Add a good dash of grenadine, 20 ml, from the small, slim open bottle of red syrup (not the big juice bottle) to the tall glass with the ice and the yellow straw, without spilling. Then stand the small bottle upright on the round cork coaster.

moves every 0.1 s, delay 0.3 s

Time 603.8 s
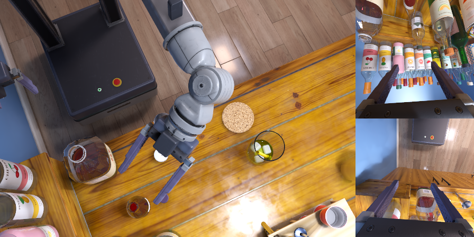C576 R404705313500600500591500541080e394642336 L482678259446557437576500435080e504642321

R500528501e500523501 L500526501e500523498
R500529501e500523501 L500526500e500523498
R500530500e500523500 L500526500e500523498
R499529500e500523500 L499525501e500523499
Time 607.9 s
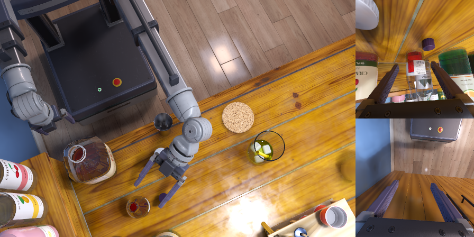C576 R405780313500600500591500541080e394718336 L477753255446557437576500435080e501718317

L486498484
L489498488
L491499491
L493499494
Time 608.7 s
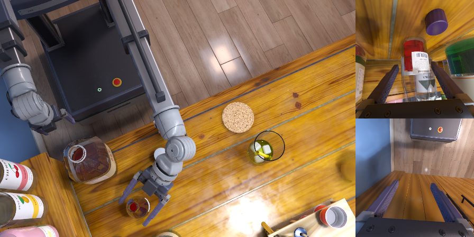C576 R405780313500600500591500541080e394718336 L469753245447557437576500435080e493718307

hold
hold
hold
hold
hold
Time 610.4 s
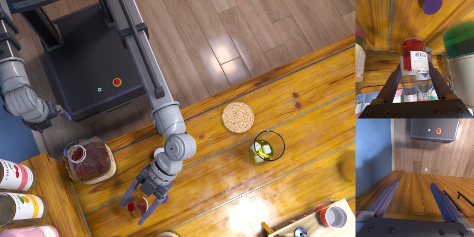C576 R405770313500600500591500541080e394707336 L469743245446557437576500435058e493707307

hold
L503498505
L507498510
L515498518500499500500
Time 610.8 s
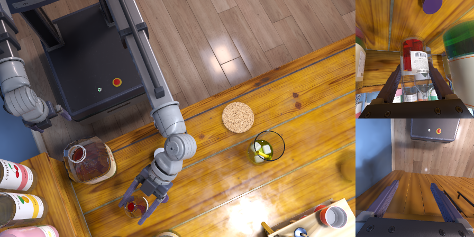C576 R405770313500600500591500541080e394708336 L469743245446557437576500435058e493708307

L523498525500497500500
L532498532500493500500
L539499535500488500500
L543499534500484500500
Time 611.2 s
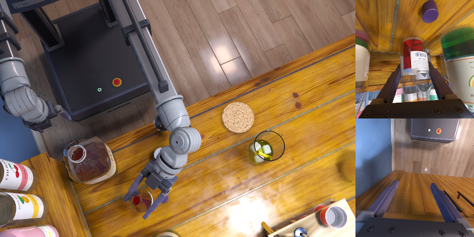C576 R405770313500600500591500541080e394708336 L475743251447556436577500436058e497708314

L543499531500482500500
L541499526500480500500
L539499522500480500500
L535499518500480500500
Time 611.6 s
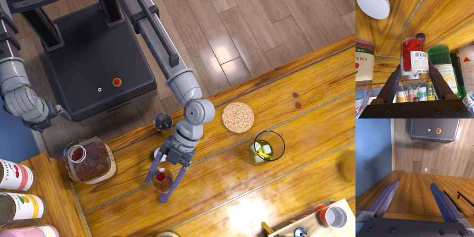C576 R405770313500600500591500541080e394708336 L494743266464556426590500456058e503708332

L533499515500480500500
L530499513501480500500
L528500513501480499500
L527500514501480499500
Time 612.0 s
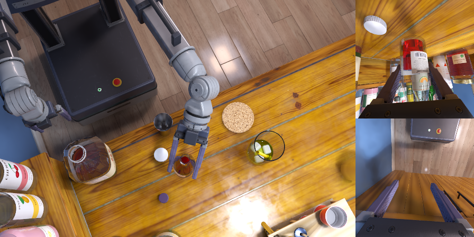C576 R405770313500600500591500541080e394708336 L507743272483556419598500480058e504708344

L525501514501481499500
L525503515503481498500
L524504517504481497500
L524504518505481495500
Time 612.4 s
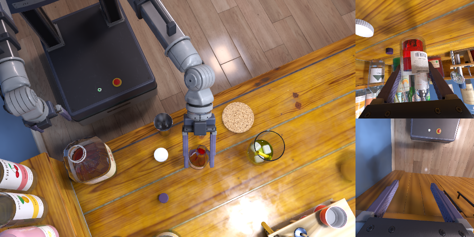C576 R405770313500600500591500541080e394708336 L518744278507557418600500508058e500708350

L523504519506482495500
L523504520506482494500
L524503522507483493500
L524501522508484491500
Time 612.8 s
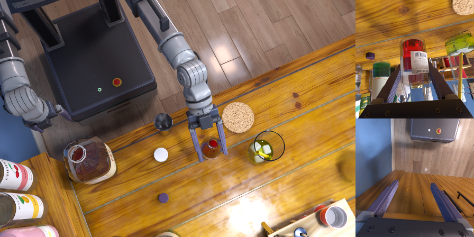C576 R405770313500600500591500541080e394708336 L529746286534561429593491536058e496708352

L524499523508484491500
L523497523508485490500
L524494524509486489500
L525491524510487488500
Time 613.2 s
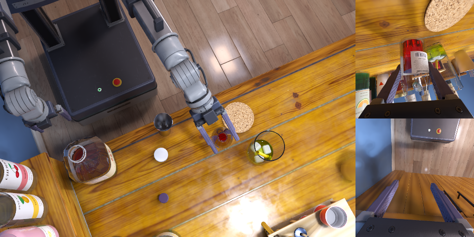C576 R405770313500600500591500541080e394708336 L539747295556563445580476555058e492708351

L525489523510488487500
L525486522511490487500
L526483521511491486500
L528480520512492486500
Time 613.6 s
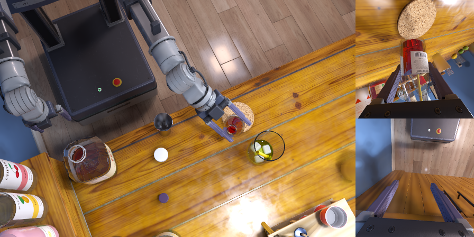C576 R405770313500600500591500541080e394708336 L548744303572558463566458562058e491708348

L528479519512493486500
L529478516513495486500
L530478513514497487500
L530479510516499488500
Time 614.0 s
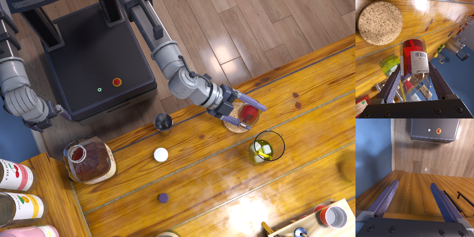C576 R405770313500600500591500541080e394708336 L560738311586547481549436560058e494708345

L529481506517500489500
L527484502517501491500
L525486500517502493500
L522489499516502494500
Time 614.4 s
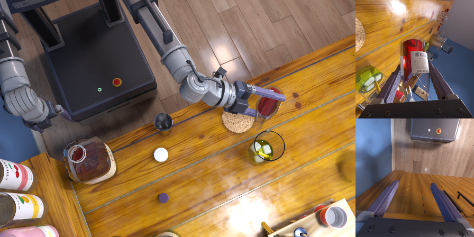C576 R405770313500600500591500541080e394708336 L573729315594534493533416542059e501708342

L518490498515502495500
L514491498514502496500
L510492498513501496500
L507492499510501497500
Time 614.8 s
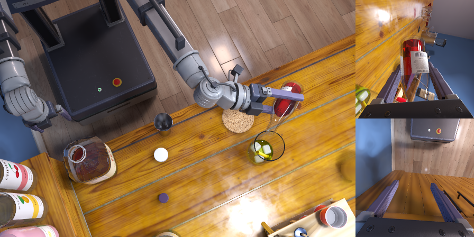C576 R405770313500600500591500541080e394708336 L581725315596528496528407523059e508708338

L505492499508501497500
L503492500507500497500
L501493500505500497500
L500494500503500498500
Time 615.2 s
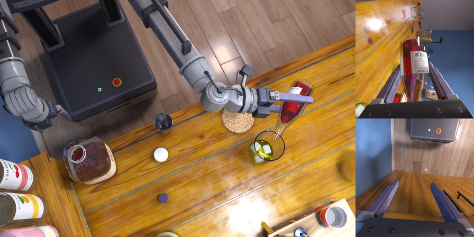C576 R405770313500600500591500541080e394708336 L585722314597523499523403507059e511708336

L500496501502500499500
L500497501501500499500
hold
hold
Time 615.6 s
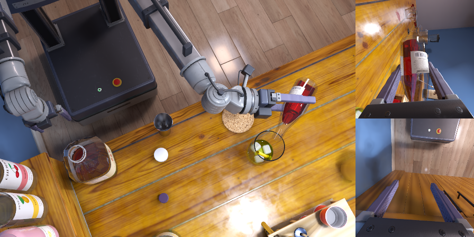C576 R405770313500600500591500541080e394708336 L586721314598521500521402503059e511708335

hold
hold
hold
hold
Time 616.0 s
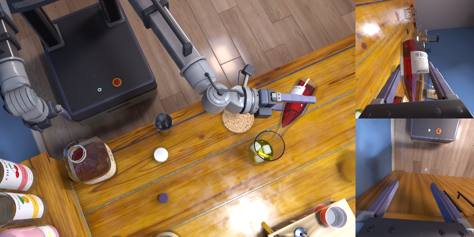C576 R405770313500600500591500541080e394708336 L586721314598520500520402502059e511708335

hold
hold
hold
L499497501501500499500
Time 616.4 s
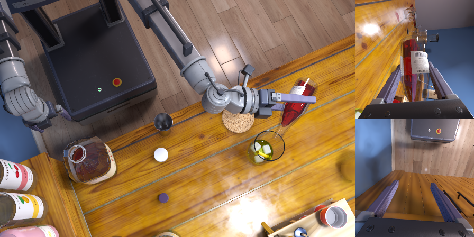C576 R405770313500600500591500541080e394708336 L586721314598520500520402502059e511708335

L499495501503500498500
L500494501503500498500
L500494501503500498500
L500495501503500498500
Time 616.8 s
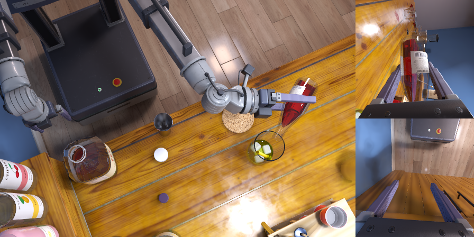C576 R405770313500600500591500541080e394708336 L586720314598519501519402500059e511708335

L499495501503500498500
L499495501
L499496501501500499500
L500497500501500499500
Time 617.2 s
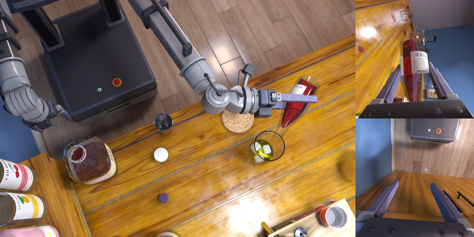C576 R405770313500600500591500541080e394708336 L586718314599517501517401496059e511708335

L500497500
hold
L499498501501500500500
hold
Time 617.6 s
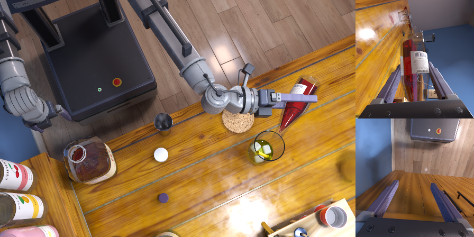C576 R405770313500600500591500541080e394708336 L586718314599516501516401495059e511708335

L499498501500500500500
hold
hold
L500499500
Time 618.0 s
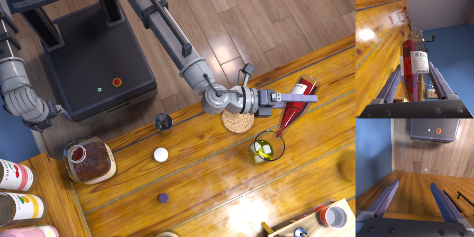C576 R405770313500600500591500541080e394708336 L586718314599515502515401495059e511708335

hold
hold
hold
hold
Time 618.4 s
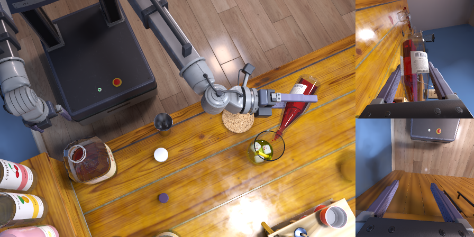C576 R405770313500600500591500541080e394708336 L586718314599515501515401495059e511708335

hold
hold
hold
hold
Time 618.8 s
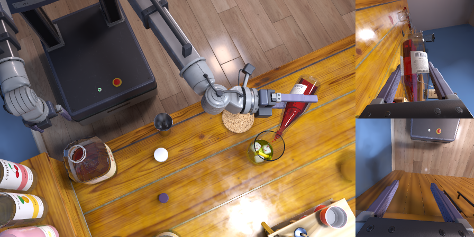C576 R405770313500600500591500541080e394708336 L586718314599515501515401495059e511708335

L499497501501500499500
hold
L499497500
hold
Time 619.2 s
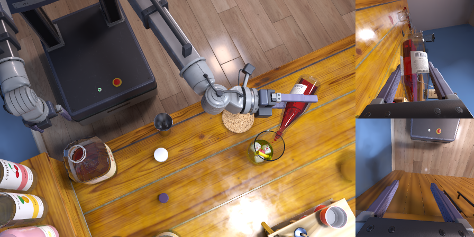C576 R405770313500600500591500541080e394708336 L586717314599515502515401494059e511708335

hold
hold
hold
hold
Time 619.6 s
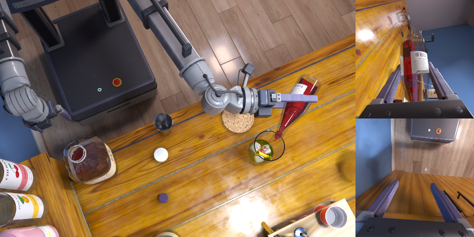C576 R405770313500600500591500541080e394708336 L586717314599514502515401494059e510708334

hold
hold
hold
hold
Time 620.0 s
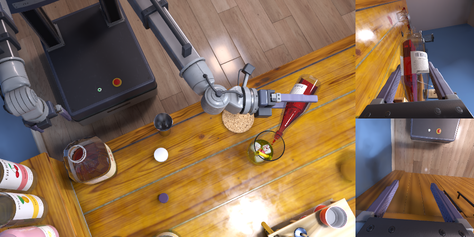C576 R405770313500600500591500541080e394708336 L586717314599514502515401494059e510708334

hold
hold
hold
L500498501501500500500
